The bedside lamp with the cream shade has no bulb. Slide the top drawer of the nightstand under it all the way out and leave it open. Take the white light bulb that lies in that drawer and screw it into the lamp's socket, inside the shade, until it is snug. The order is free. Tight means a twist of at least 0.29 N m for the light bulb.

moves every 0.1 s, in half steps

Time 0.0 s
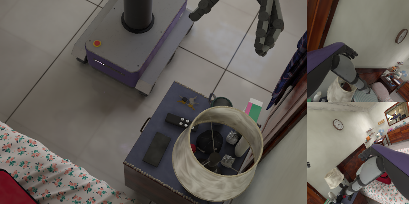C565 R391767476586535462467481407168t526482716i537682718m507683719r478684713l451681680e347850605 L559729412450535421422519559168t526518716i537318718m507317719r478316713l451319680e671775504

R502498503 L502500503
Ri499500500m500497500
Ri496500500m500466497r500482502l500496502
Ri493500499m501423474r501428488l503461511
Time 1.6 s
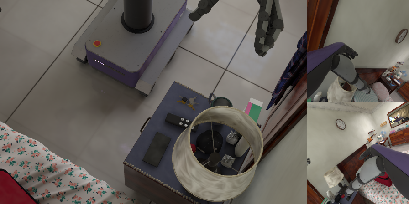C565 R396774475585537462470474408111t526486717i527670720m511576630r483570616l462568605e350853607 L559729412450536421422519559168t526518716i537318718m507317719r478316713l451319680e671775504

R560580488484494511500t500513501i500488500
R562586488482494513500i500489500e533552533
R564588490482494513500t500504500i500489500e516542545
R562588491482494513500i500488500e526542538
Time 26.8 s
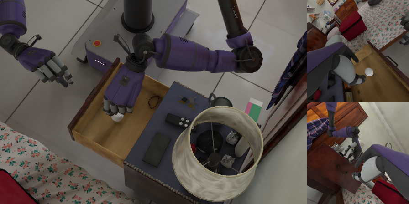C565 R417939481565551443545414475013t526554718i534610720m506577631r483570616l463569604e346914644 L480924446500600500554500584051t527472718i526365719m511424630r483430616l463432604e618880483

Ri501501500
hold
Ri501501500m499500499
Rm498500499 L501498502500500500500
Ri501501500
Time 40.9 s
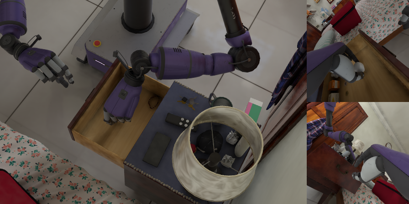C565 R417939481565551443545414475013t526554718i537610719m503576630r483570616l463569604e346914644 L478956447500600500554500584030t525454717i526375719m511421610r482425598l461427589e619890491

L501464502
L500440500
L500424500
L500402500
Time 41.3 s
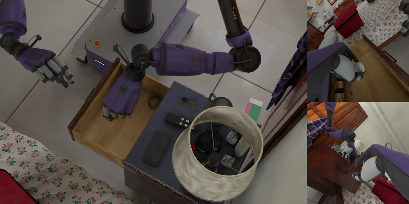C565 R417940481565551443545414475013t526554718i537610719m503576630r483570616l463569604e346914644 L478942447499600499554501584030t525454717i526375719m511421610r482425598l461427589e619887489

L503384500e473464461
L508376497500498497500e472458456
L516378489499494498500e474462462
L528384481497488500500e480464468
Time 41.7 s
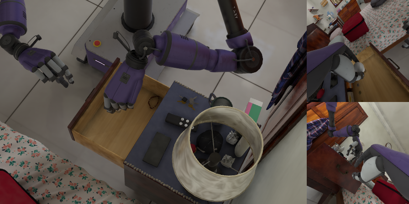C565 R417940481565550443545414475013t526554718i537610719m503576630r483570616l463569604e346914644 L480915445498600497551503586030t525454717i526375719m511421610r482425598l461427589e618879482

L539388475497484500500e487464470
R501498502 L545390471497480500500e488464472
L549392466496478501500e486464473
L551394465496476501500e486462473
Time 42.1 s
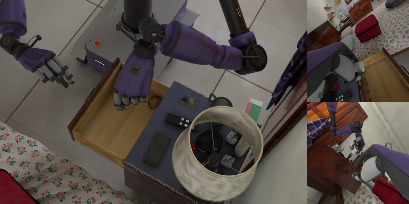C565 R417940481565550443545414475013t526554718i537610719m503576630r483570616l463569604e346914644 L491892438496600493536508593030t525454717i526375719m511421610r482425598l461427589e619870477

L552394466494476499500
L552394466494476499500
L552394466494476499500
L551394465493476500500
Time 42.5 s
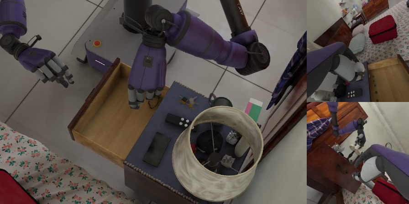C565 R417940481565551443545414475013t526554718i537610719m503576630r483570616l463569604e346914644 L502869430495599487518513597030t525454717i526375719m511421610r482425598l461427589e619861473

L549394466492478499500e472454471
L545406471493480497500e482444471
L541416474494480499500e502422474
L537424477496482501500e513406481
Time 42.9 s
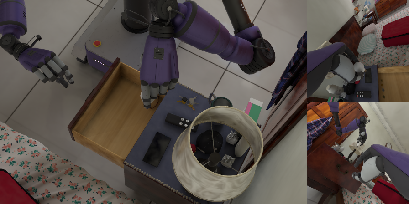C565 R417940481565551443545414475013t526554718i537610719m503576630r483570616l463569604e346914644 L511850423496598482503518598030t525454717i526375719m511421610r482425598l461427589e619847468

L536424478496484501500e520406486
L535428480496486501500e519412492
L534432479496486501500e519418496
L532432480495486503500e517422500
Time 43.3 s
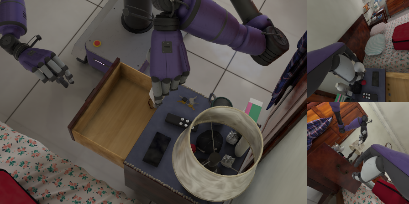C565 R417940481565550443545414475013t526554718i537610719m503576630r483570616l463569604e346914644 L519835418499598478491521597030t525454717i526375719m511421610r482425598l461427589e626826467

L532430483495486503500e516430501
L533432482495486503500t502485497e509432503
L532432480495486503500e509430506
L532432480495486503500e507432507
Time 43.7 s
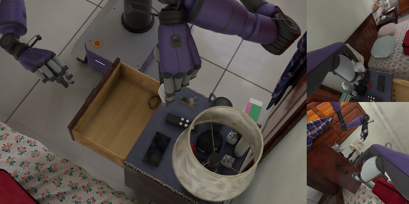C565 R417940481565550443545414475013t526554718i537610719m503576630r483570616l463569604e346914644 L526820412499597475479524595030t526454717i526375719m511421610r482425598l461427589e631809469

Re507502483 L532432483494486502500e502436506
Re507502485 L532434483494486502500e500440507
L531432481494486502500e501440509
L532432483494486502500e497440509
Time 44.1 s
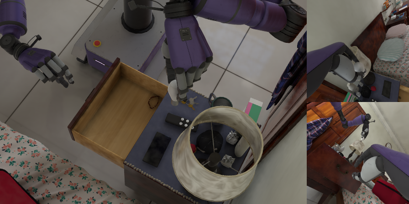C565 R417939481565550443545414475013t526554718i537610719m503576630r483570616l463569604e347914644 L533806408501596472469527591030t526454717i526375719m511421610r482425598l461427589e633794472

L531432481494486502500e495440511
L532430480494486502500e491440511
L535426480492484503500e488442511
L537422479492482503500e486440512
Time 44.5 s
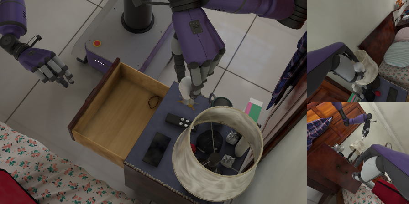C565 R417940481565550443545414475013t526554718i537610719m503576630r483570616l463569604e346914644 L540791402502595469457529586030t526454717i526375719m511421610r482425598l461427589e635780477

L537418477491482501500e484432516
L541416474491482501500e480432516
L549414466490476502500e477434516
L558424454488472504500e472442512
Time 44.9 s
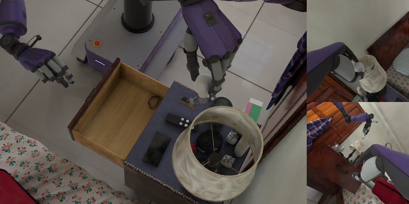C565 R417940481565550443545414475013t526554718i537610719m503576630r483570616l463569604e347914644 L551773395505594466443531576030t526454717i526375719m511421610r482425598l461427589e634765483

L568464436485468503500e474470501
L572510425488464504500e472492488
L561546423496462505500e461496479
L544560430505464507500e443486474
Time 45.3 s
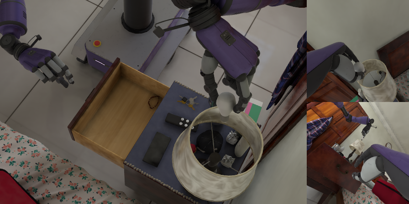C565 R417940481564551443545414475013t526554718i537610719m503576630r483570616l463569604e346914644 L564774380510593466425530559030t526454717i526375719m511421610r482425598l461427589e632760484

L524562444511466509500e428482470
L514562454517468510500e414482465
L514566456520470511500e407490460
L512566458518472509500e404498460
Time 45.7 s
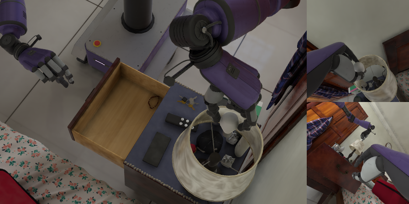C565 R417940481564551443545414475013t526554718i537610719m503576630r483570616l463569604e346914644 L569790369506599485409512539030t526454717i526375719m511421610r482425598l461427589e619756479

L510560462516476509500e405506459
L507548468513480508500e412512461
L506538477509484506500e420516466
L505532482505488504500e431516470
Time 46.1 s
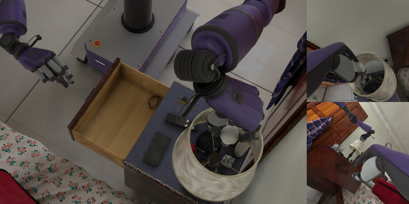C565 R417940481564551443545414475013t526554718i537610719m503576630r483570616l463569604e346914644 L571800363501600499403501525030t526454717i526375719m511421610r482425598l461427589e605757473

L502526489501492502500e441514475
L501518494500496500500
L499508498500498500500
hold
